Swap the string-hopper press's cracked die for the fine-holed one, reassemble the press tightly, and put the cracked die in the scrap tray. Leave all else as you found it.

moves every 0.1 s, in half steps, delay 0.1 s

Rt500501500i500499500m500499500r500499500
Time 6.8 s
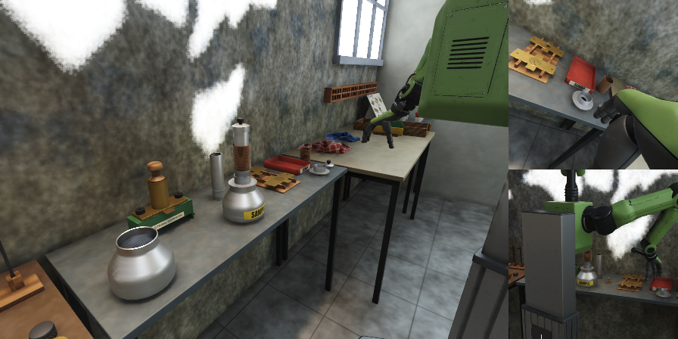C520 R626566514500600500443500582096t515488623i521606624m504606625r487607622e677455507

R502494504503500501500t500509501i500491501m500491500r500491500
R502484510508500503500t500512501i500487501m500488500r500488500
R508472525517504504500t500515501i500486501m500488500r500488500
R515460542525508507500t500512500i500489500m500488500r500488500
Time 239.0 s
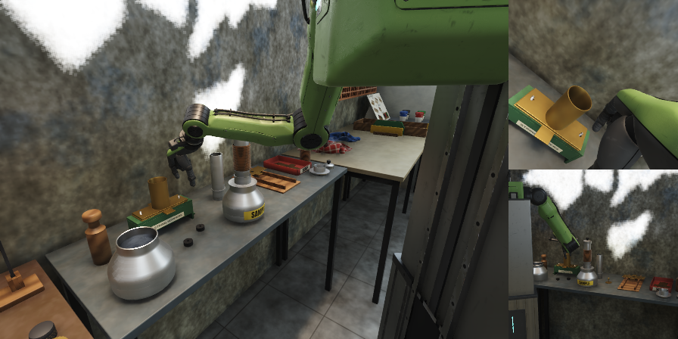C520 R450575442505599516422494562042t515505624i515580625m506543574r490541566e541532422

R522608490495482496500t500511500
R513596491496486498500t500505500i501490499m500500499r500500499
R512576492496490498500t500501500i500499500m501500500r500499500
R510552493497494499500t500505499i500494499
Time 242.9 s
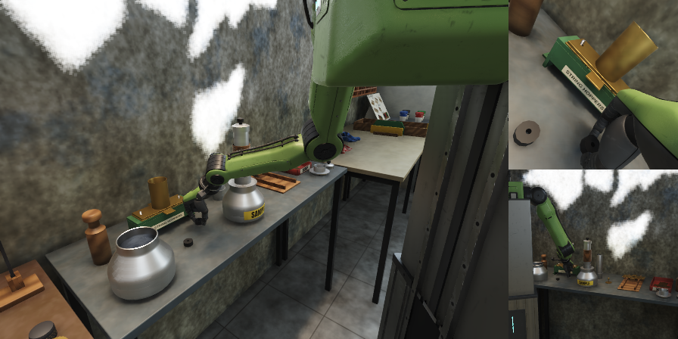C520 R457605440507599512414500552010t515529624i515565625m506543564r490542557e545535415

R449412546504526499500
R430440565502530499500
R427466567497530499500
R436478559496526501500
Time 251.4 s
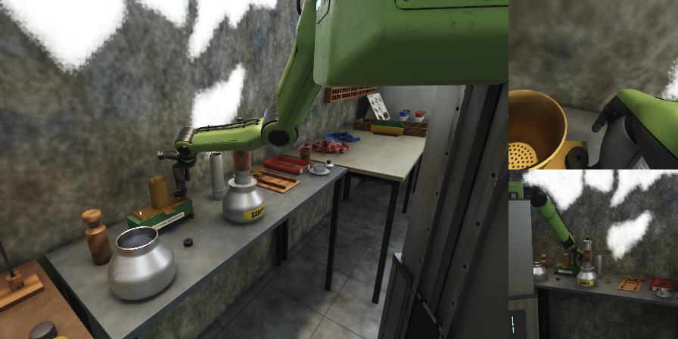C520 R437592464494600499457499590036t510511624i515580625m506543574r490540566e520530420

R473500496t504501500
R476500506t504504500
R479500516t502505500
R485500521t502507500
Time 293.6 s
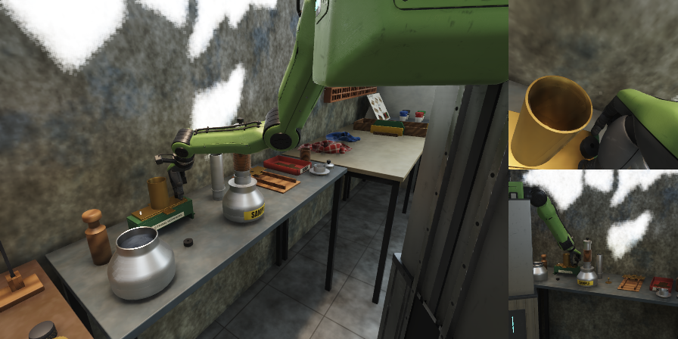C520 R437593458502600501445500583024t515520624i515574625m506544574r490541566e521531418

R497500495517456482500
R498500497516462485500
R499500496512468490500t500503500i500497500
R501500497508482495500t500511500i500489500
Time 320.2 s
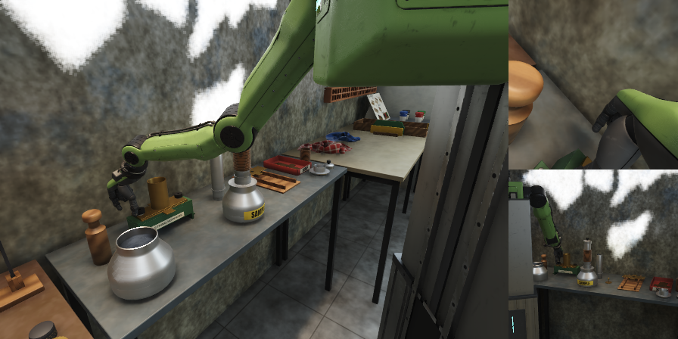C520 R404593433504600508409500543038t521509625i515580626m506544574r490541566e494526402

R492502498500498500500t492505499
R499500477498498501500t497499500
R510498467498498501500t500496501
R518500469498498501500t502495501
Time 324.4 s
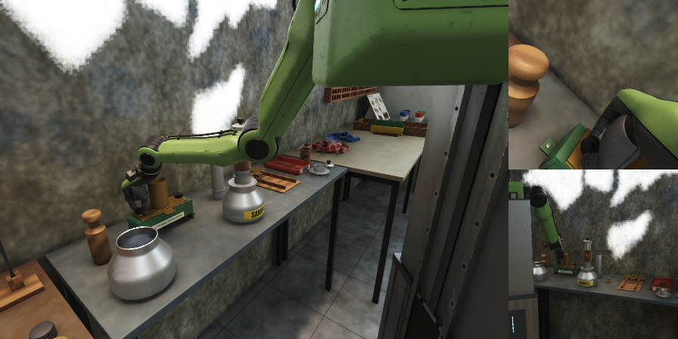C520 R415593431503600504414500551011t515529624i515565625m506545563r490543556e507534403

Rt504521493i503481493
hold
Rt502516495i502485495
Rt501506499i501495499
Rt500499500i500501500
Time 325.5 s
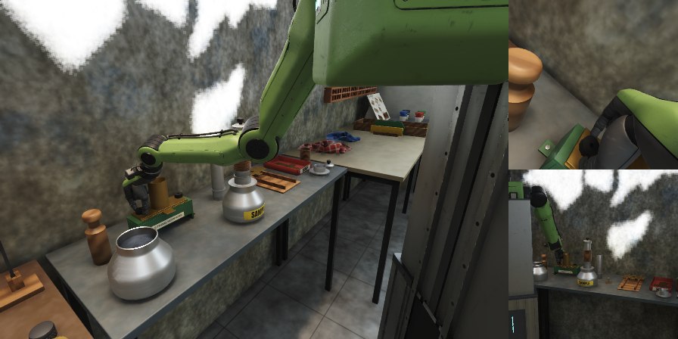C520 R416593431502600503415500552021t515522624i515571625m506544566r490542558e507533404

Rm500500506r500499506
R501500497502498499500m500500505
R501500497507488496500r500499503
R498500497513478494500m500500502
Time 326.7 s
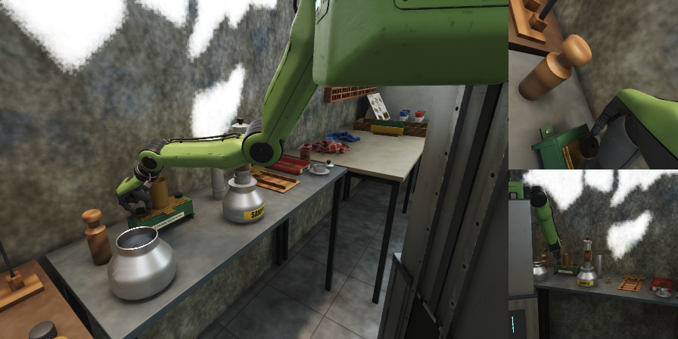C520 R415593430502594535400500506023t515521624i515573625m506544574r490541566e510535402

R502502496523470502500
R502502496520474501500t500504500i500497500
Rt500512500i500489500
R501500497
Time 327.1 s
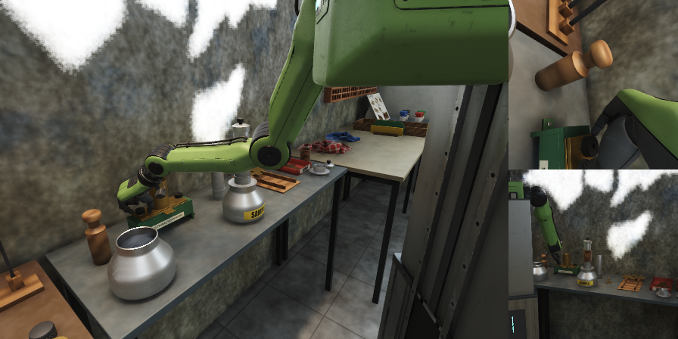C520 R416593430492587549401500484022t515521624i515573625m506544574r490541566e514537401

R500500500500500500500t500501500i500497500
R500500500t501505498i501496498m500500499r500500499
Rt501514495i502487496m500500497r500500497
Rt502522492i503481493
R500498500493510500500t502520494m500500497r500500497
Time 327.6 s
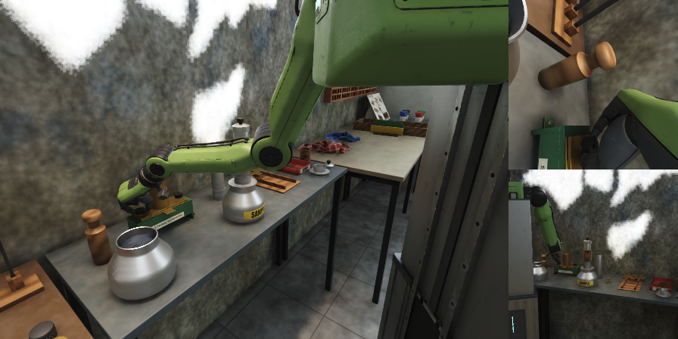C520 R416593430491586550402500482011t515529624i515566625m507544573r490541565e514537401

R498498501483522499500t501521493i503480493m500500497r500500497
R497496502477530498500m500500497
R497496502475534498500i503481494m500500497r500501497
R496496505474536500500t503520494m500500497r500501497
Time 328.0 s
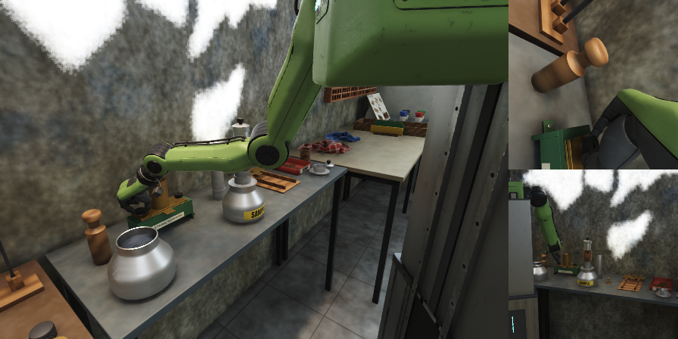C520 R416594430497591542400500495010t514530624i515565624m507544569r490541561e512536401

R499496506475538502500
R499496506476538504500t504521493m500500497r500501497
R499498506477538505500
R501498504477538508500
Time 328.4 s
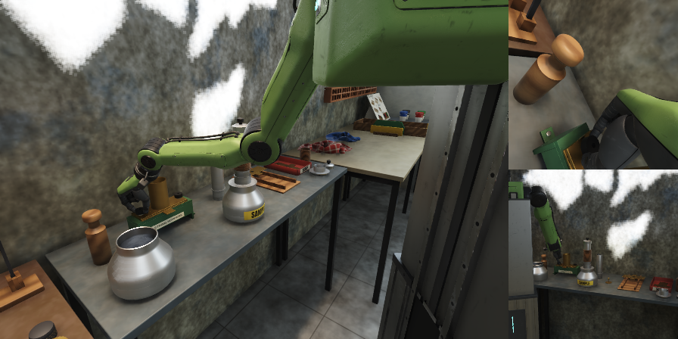C520 R415593431505597524402500521010t514529624i515565625m507544566r490542557e508534402

R501498504479536509500t504521493m500501498r500501499
R501498504481532508500
R502498503486528507500
R501498502491516504500
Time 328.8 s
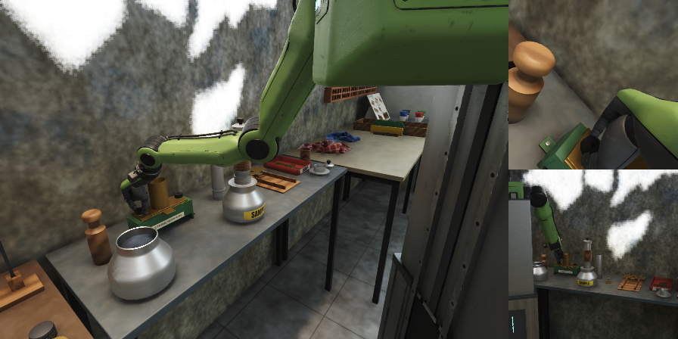C520 R415593431503600506412500548011t514529624i515564625m507545563r490543555e507534403

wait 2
Rt503516495i502486496
Rt501505499i501495499
Rt500499500i500501500
R500500500t500498500i500502500
Rt500497500i500503500
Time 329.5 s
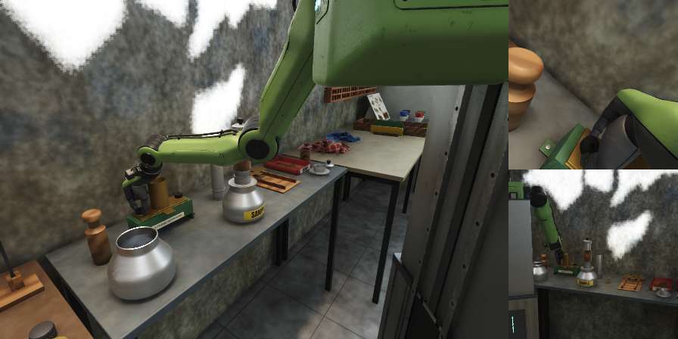C520 R416593431502600503415500552013t515527624i515566625m507545563r490543555e507533403

Rt500496500i500504500
Rt500493500i500505500m500499505r500498504
Rt500495500m500499506r500497506
Ri500503500m500500506r500497507
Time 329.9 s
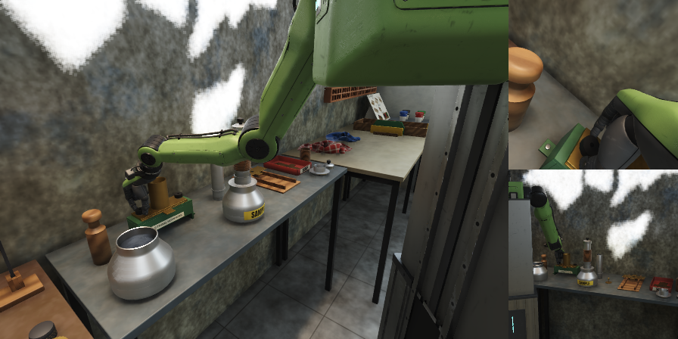C520 R416593431502600503415500552021t515522624i515571625m507544565r490542558e507533403

Rm499500506r500499506
R500500500500498500500m499499505r500500504
R499500498506488498500m500499504r500500503
R499500496513478494500m500500502
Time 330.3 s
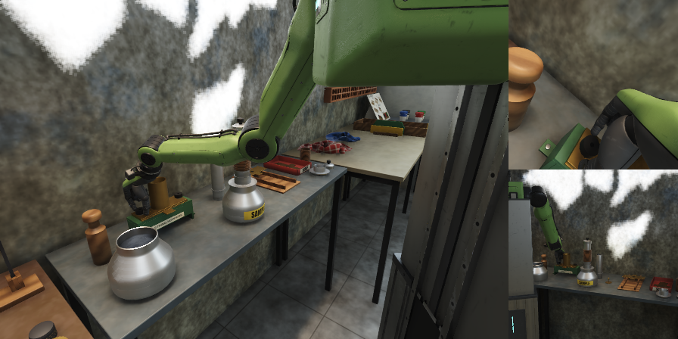C520 R415593431502600504414500551023t515520624i515573625m506543573r490540565e507534403

R499500496518468491500
R499500496521464491500
R498500494523462492500
R500500493523462495500
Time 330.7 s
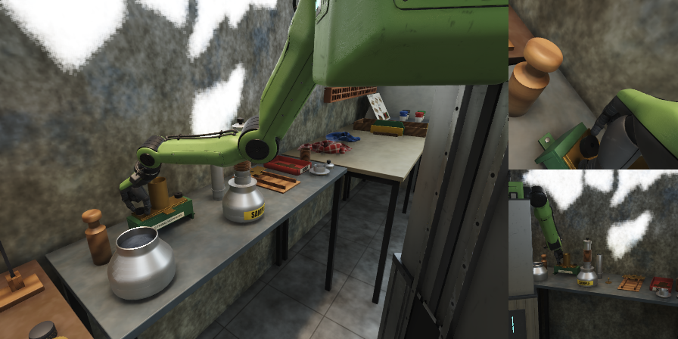C520 R415593431506599516406500533023t515520624i515573625m506543574r490540566e507534403

R501502494524462496500
R502502496525462498500
R502500496525464498500
R504502495526466500500
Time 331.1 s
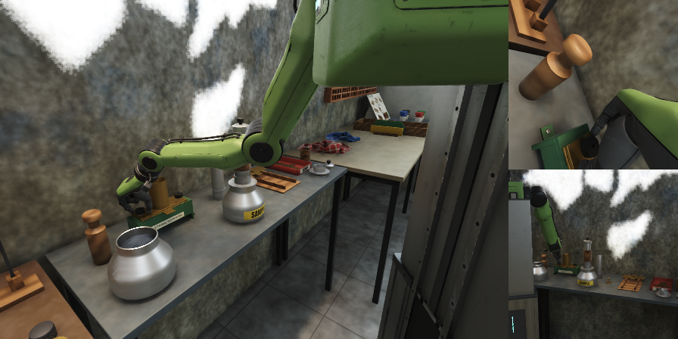C520 R415593431502594534400500506023t515520624i515573625m506543574r490540566e510535401

R503502493523468502500
R504502495518476502500t501504500i500497500
R501500497511486502500t500512500i500489500
R500500500
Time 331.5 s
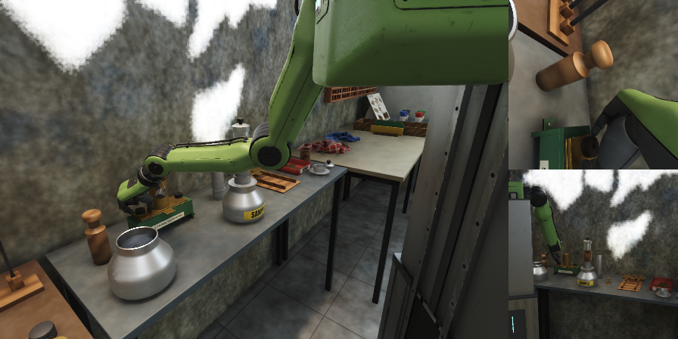C520 R416593430492587549401500484022t515521624i515573625m506543574r490540566e514537401

Rt500501500i500497500
Rt501508498i501493498m500500499r500501499
Rt502521493i503481493m500500497r500500497
Rt504532487i505470487
Rm500500497r500500497
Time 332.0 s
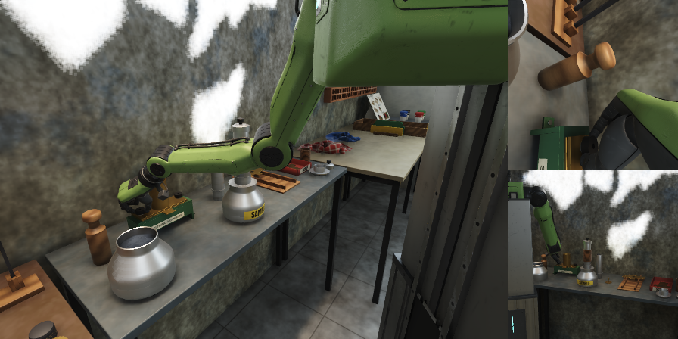C520 R416593430490586550402500482010t515529624i516565625m506544573r490540565e514537401

Rt504531487i505470487m500500497r500500497
R497500499492510498500m500500497
R497498502483522497500m500500497r500501497
R497498502477530498500
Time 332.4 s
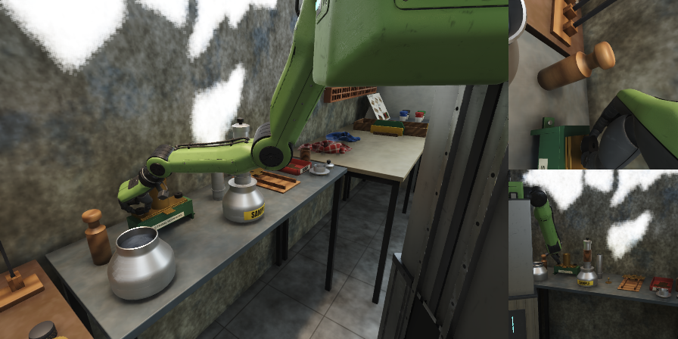C520 R416593430492587549401500484009t515530624i516564625m506544569r490540561e514537401

R498498504476534499500m500500497r500501497
R498498504474536500500
R498498504475538502500t505531487m500500497r500501498
R499498506476538504500
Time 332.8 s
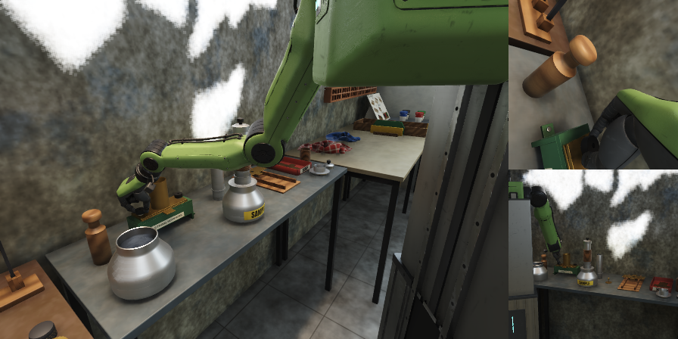C520 R416593430502594533400500508009t514530624i516564625m506544566r490541558e510535402

R499498506477538505500
R499498506477538505500t506531487m500501499r500501499
R501498504478538507500
R501500504479534509500
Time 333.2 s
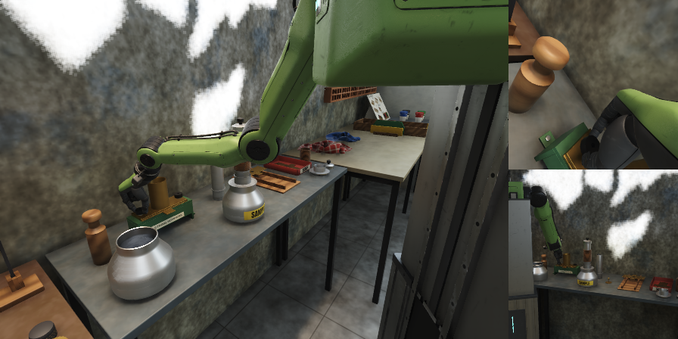C520 R415593431506599513407500538009t514530624i516564625m506544563r490543556e507534403

R502500503484526508500
R501500502492514505500
hold
hold
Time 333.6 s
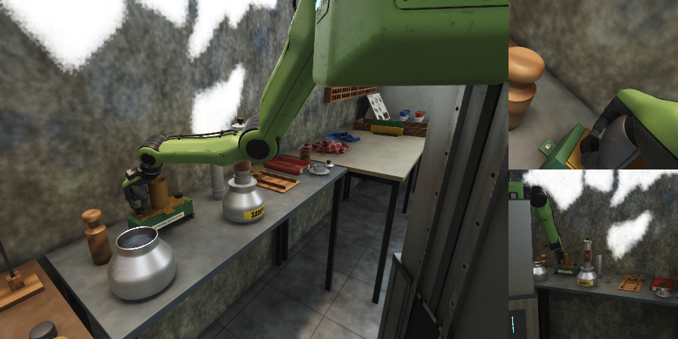C520 R416593431502600503414500552010t514530624i516564625m506545563r490543556e508534403

R500500500500500500500t504525491i503477491
Rt501509498i501492498
Rt500499500i501501500
Rt500498500i501502500
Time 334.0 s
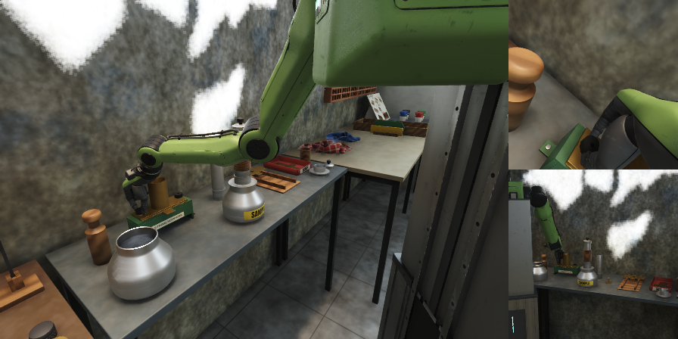C520 R416593431502600503414500552010t515529624i515564625m506545563r490543556e508534403

Rt499497500i500503500
Rt500497500i500504500
Rt500492500i500507501m500499505r500498504
Rt500494500i499504500m500498507r500499505
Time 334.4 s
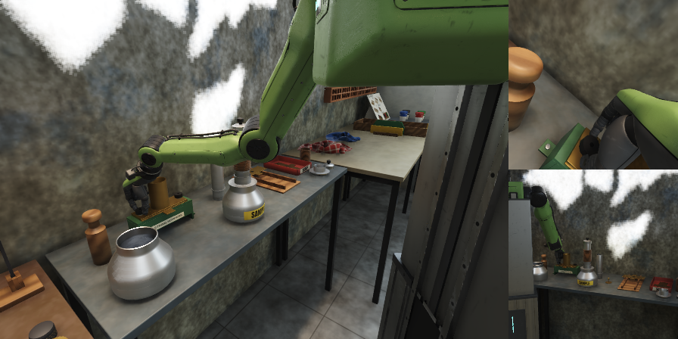C520 R416593431502600503415500552016t515526624i516568625m506545563r490543556e508534404

Ri499502500m500499507r500499505
Rm500500506r500499506
Ri500501500
R499500498507490496500r500499504
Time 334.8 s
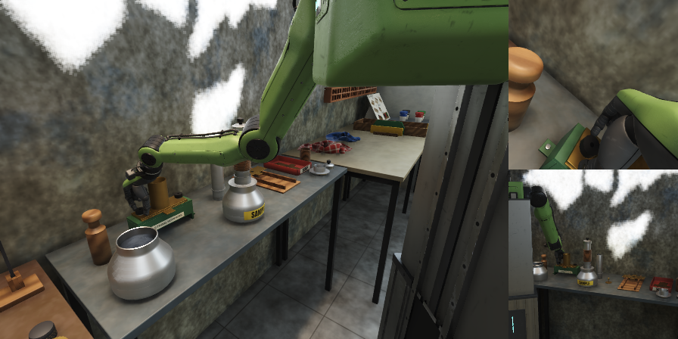C520 R416593431502600503415500552023t514520624i515572625m506543572r490541563e508534404

R498500497513478494500m500500502
R498500494519468492500
R500500493521464491500
R501500494523462492500
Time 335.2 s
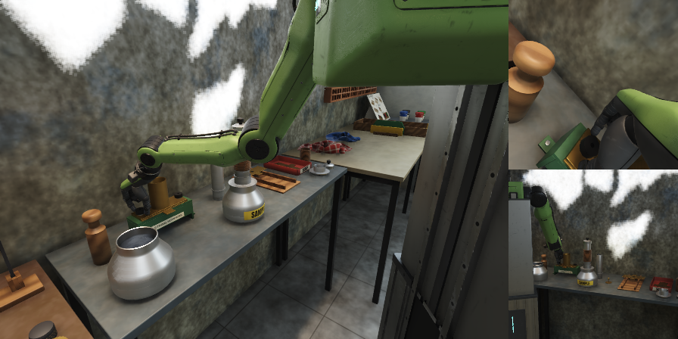C520 R415593431505599511408500540023t514520624i515573625m506543574r490540566e507534403

R499500496524462494500
R501502494526462495500
R501500494525462498500
R501502494526464500500
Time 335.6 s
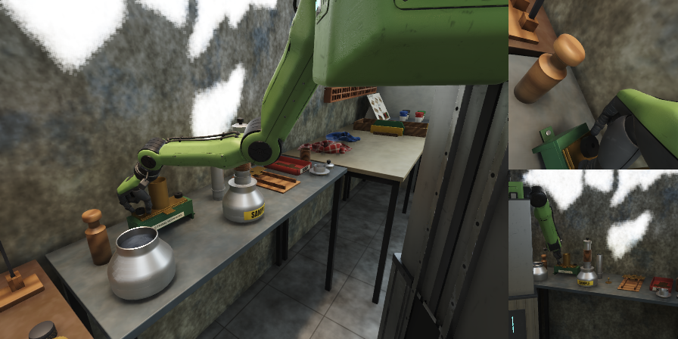C520 R415593431504595530401500513023t514520624i515573625m506543574r490540566e509535402

R504502495524466501500
R502502496523470502500
R502502496520476501500t501504500i500497500
R501500497513486501500t501512500i500489500
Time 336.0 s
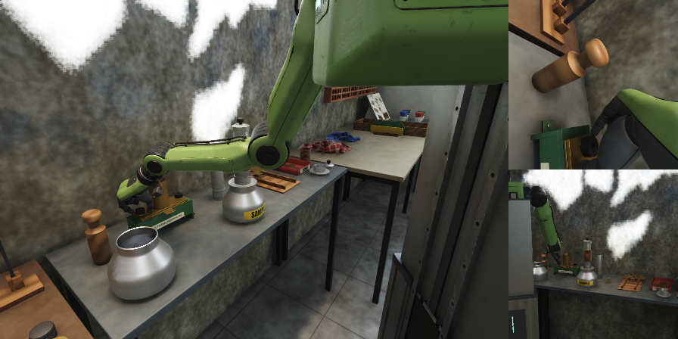C520 R416593430494589546401500488023t514520624i515573625m506543574r490540566e513537401

Rt500512500i500489500
R499500498500500500500t500503499i500497499
Rt501513496i502488496m500500498r500500498
Rt503525491i504476491m500500497r500500497
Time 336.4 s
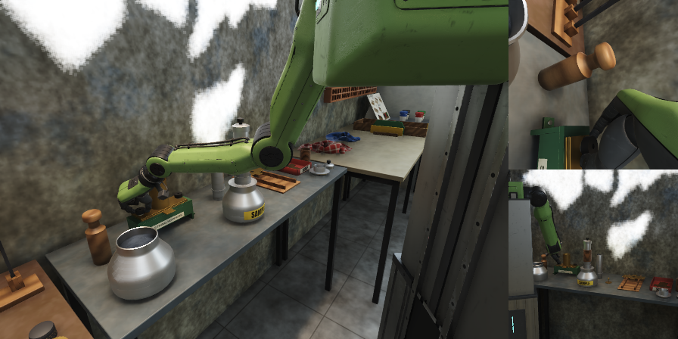C520 R416593430491586550402500481012t515528624i515566625m506543575r490540566e514537401

R500500500498502501500t504532487i505470487m500500497
R500498500493510500500m500500497r500500497
R498498501484520498500t504532486i505471487m500500497r500500497
R497498502477530498500t504531487m500500497
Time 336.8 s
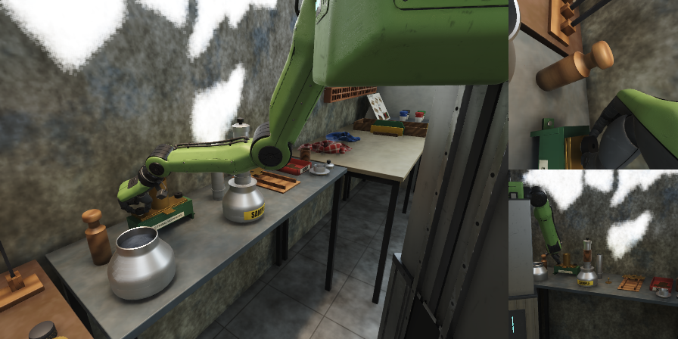C520 R416593430494589546401500488009t515530624i516564624m507543570r490540562e513537401

R498498504475536498500m500500497r500501497
R498498504474538500500
R499498506475538502500m500500497r500501497
R499498506476538504500
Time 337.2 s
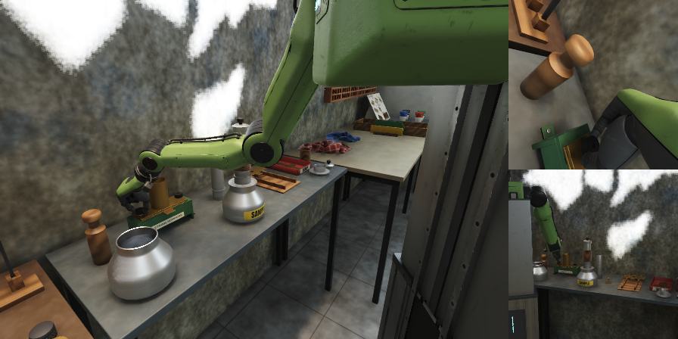C520 R415593430504596528401500515009t514530624i515564624m507543567r490541558e509535402

R499498506477538505500t506531487m500500497r500501498
R501498504478538507500
R501498504478538507500
R501498504481532508500m500501499r500501499
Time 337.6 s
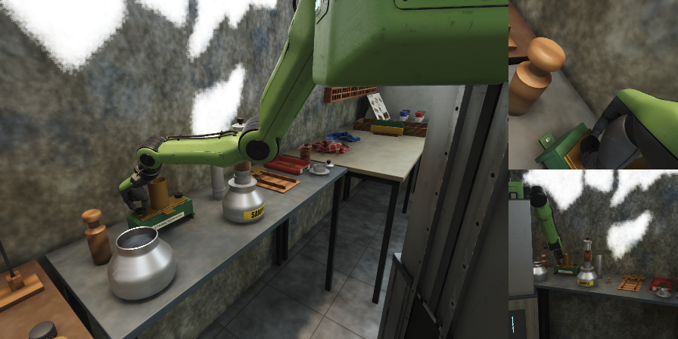C520 R415593431505599513407500538009t515530624i515564624m507543564r490542557e507534403

R502498503486526507500
R501498502492516505500
hold
hold
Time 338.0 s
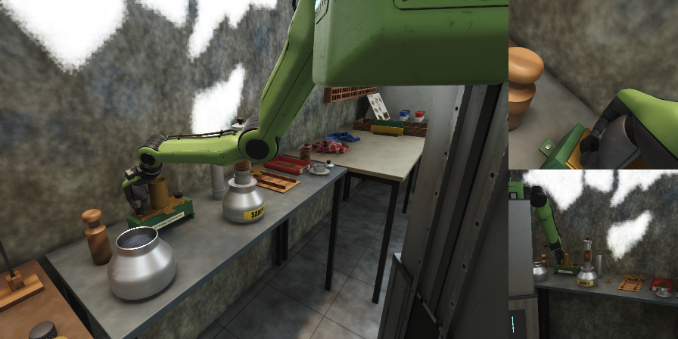C520 R416593431502600503415500552010t516530624i515564624m507544563r490543556e507534403

hold
hold
hold
hold
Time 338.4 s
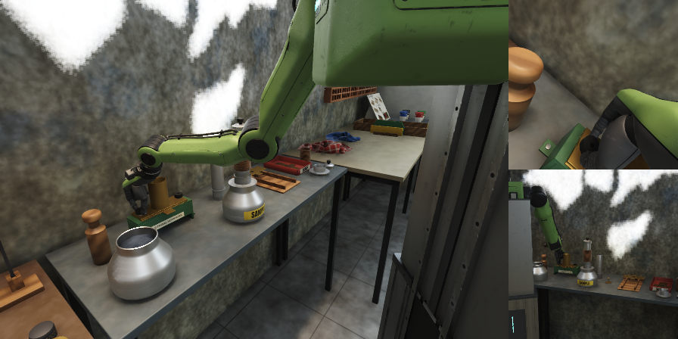C520 R416593431502600503415500552010t516530624i515564624m507544563r490543556e507534403

hold
hold
hold
hold
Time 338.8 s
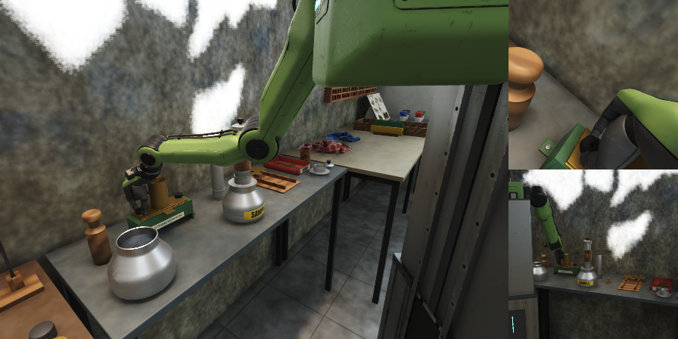C520 R416593431502600503415500552010t516530624i515564624m507544563r490543556e507534404

Rt503532486m500501499
hold
hold
hold
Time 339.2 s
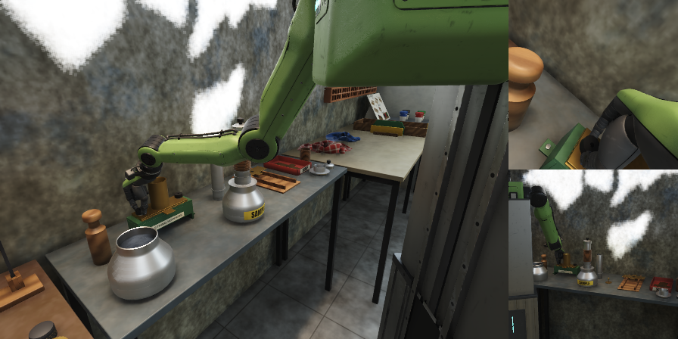C520 R416593431502600503415500552010t516530624i515564624m507545562r490543556e507534403

hold
hold
hold
hold
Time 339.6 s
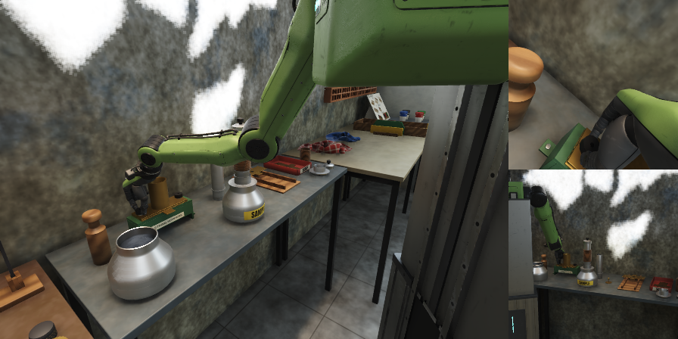C520 R416593431502600503415500552010t516530624i515564624m507545562r490543556e507534404

hold
hold
hold
hold
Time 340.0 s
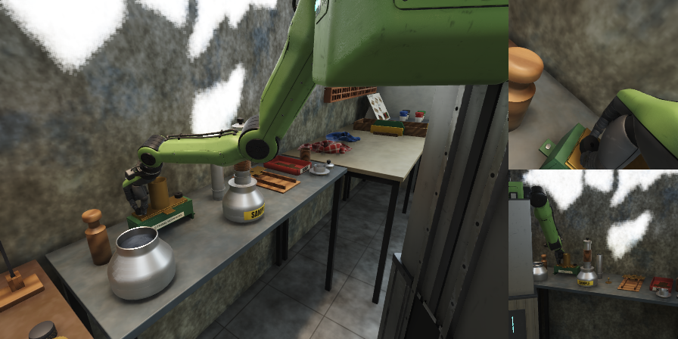C520 R416593431502600503415500552010t516530624i515564624m507545562r490543556e507534404

hold
hold
hold
hold
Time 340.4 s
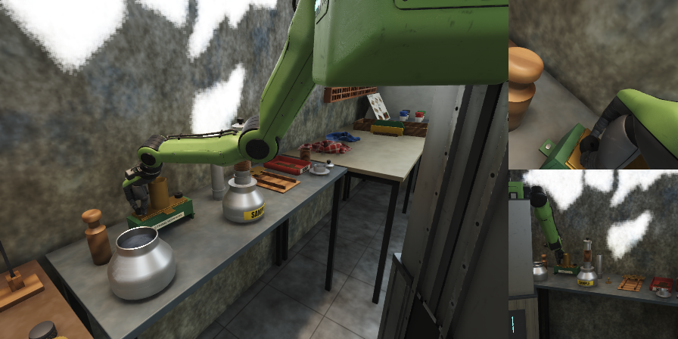C520 R416593431502600503415500552010t516530624i515564624m507545562r490543556e507534404

Rt501526490i504476491
Rt500510497i501491497
Rt500499500i500501500
Rt500498500i500502500
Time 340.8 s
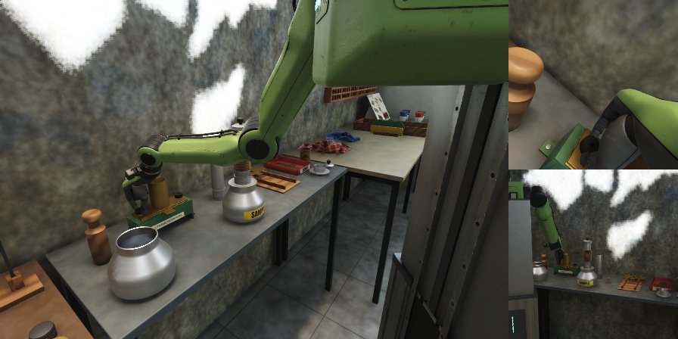C520 R416593431502600503415500552011t516529624i515565625m507545562r490543556e507534404

Rt500497500i500503500
Rt500497500i500504500
Rt500492500i500506500m500499505r500498504
Rt500494500m500499506r500497506
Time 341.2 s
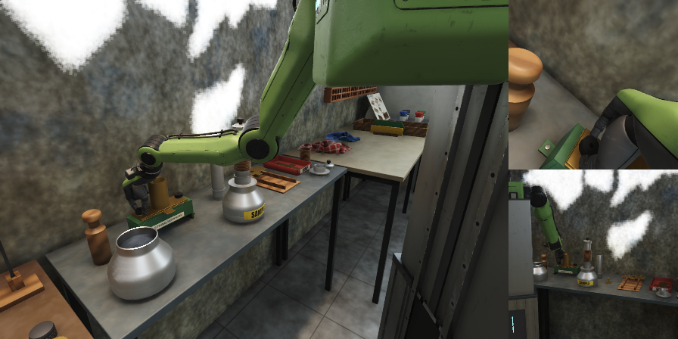C520 R416593431502600503415500552019t516524624i515570625m507545563r490542557e507533404

Rm500500506r500498508
Rt499499500m499500506
Rm499499505r500500504
R501502497505490497500m500499504
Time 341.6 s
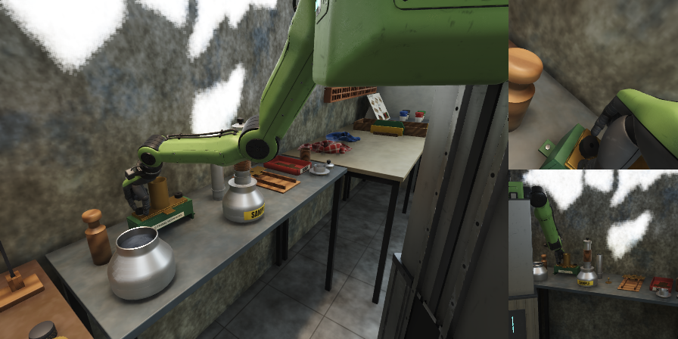C520 R416593431502600503415500552024t515520624i515573625m506544572r490540565e507534404

R499502496513476494500m500500502
R498500494519468492500m500500502
R499500496521464491500m500500501
R499500496523462492500
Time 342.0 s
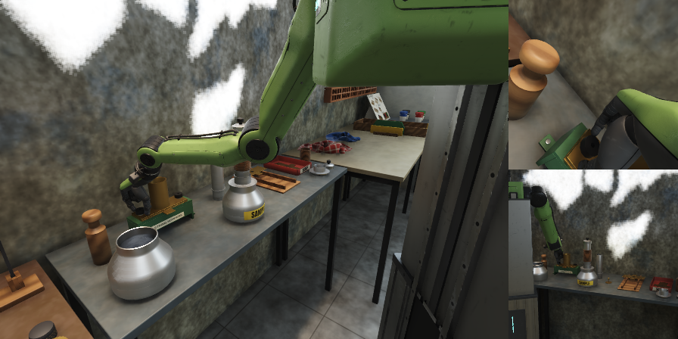C520 R415593431505599514407500537024t515520624i515573625m506543574r490540566e507534403

R501500494524462494500
R501502494524462496500
R501502494525464498500
R501502494525464498500
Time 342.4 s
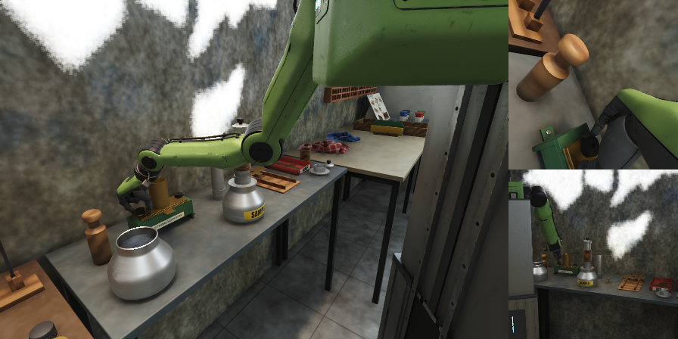C520 R415593430502594534400500506024t515520624i515573625m506543574r490540566e510535402

R503502493526464500500
R501500494523468502500
R502502496519474504500t500503500i500498500
R503502498511484502500t500511500i500490500
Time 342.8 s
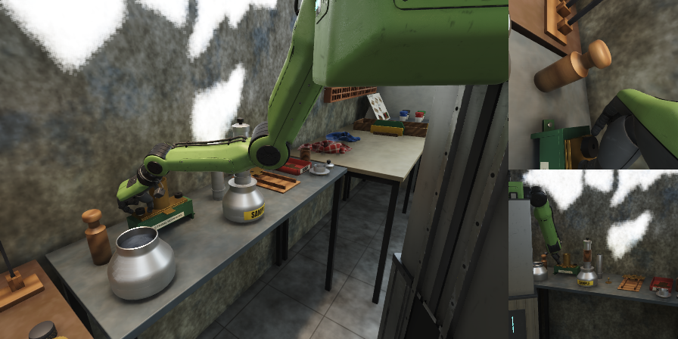C520 R416593430492587549401500483023t515520624i515573625m506543574r490540566e514537401

R502500499t500511500
R500498500500500500500t500507500i500493500
Rt501506498i501494498m500500499
R500500500t502518494i503483494m500500497r500500497
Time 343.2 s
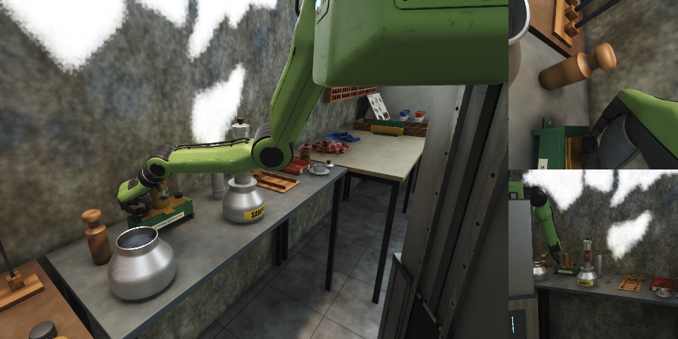C520 R416593430490586550402500481012t515528625i515566625m506543574r490540566e514537401

Rt503530488i505472488
Rt503530488i505472488m500500497r500500497
Rt504531487i505470487m500500497r500500497
R498498501492510498500m500500497
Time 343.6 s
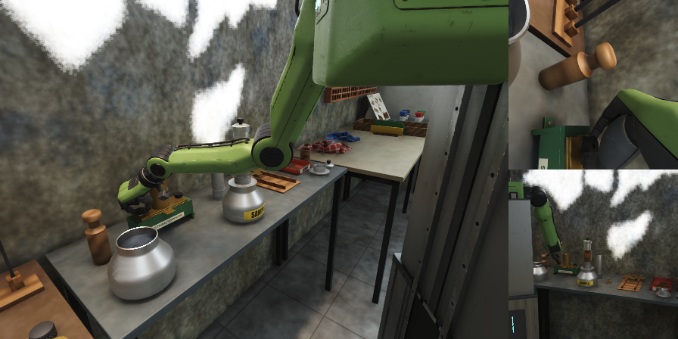C520 R416593430490586550402500481009t515530624i515564624m506543571r490540562e514537401

R497498502484520498500m500500497r500500497
R497498502477528498500m500500497r500501497
R498498504475534498500
R498498504474536500500m500500497r500501498
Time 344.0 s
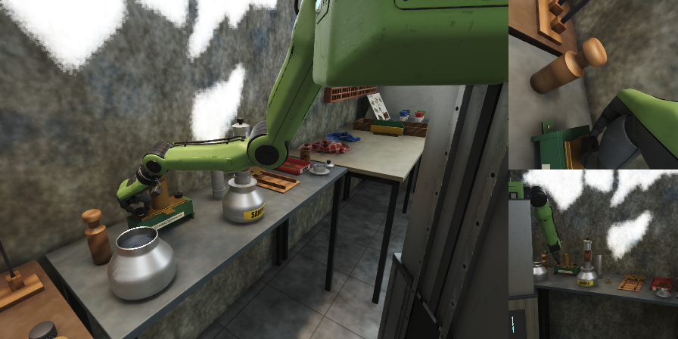C520 R416593430498591541400499496009t514530624i516564624m507544567r490541558e512536401

R498498504475538502500
R499498506476538504500m500501498r500501498
R499498506476538504500
R499498506477538505500
